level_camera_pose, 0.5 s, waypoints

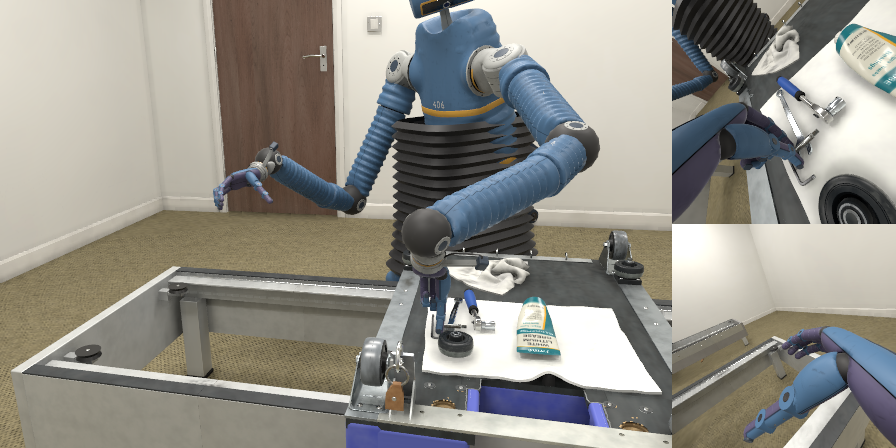R -267 359 1582, 22 47 -86, -95 -9 -29, 116, tips 15 -27 139, 23 111 142, 6 111 142, -11 112 137. L 194 499 1042, 3 100 -5, -22 -4 -98, 3, tips 16 -28 144, 16 -58 142, 6 -34 81, -9 -31 70. Camera 517, -1 27 96, 100 2 0
R433590645522547414405491471116t500500500i500500500m500500500r500500500 L549625510503600495478496402003t500500500i500500500m500500500r500500500

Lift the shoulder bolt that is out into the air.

L549625511503600495478496402001t498498500i499504501m501500500r500500499
